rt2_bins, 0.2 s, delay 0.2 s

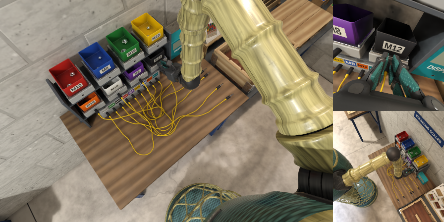R 770 -392 147, 88 -9 -46, -10 -99 0, 12. Camera 306 33 984, 29 -28 -92, -72 -70 -2

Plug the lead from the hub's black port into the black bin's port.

0 129 128 128 128 128 128 255
